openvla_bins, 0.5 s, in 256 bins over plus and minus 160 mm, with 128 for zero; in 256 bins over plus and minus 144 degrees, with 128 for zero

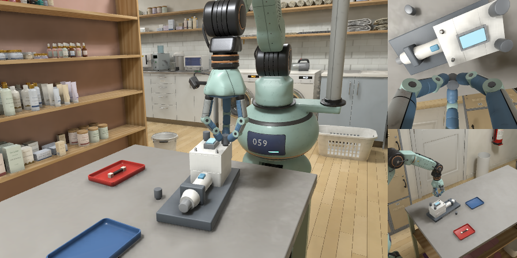R 72 13 677, 3 97 25, 94 -11 32, 14, tips 0 -14 146, 14 8 146, -13 8 146. Base. Camera 1145, -3 -97 -26

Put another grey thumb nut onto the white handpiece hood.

116 130 141 127 107 122 0 128 128 128 128 128 128 128 128 128 128 128 128
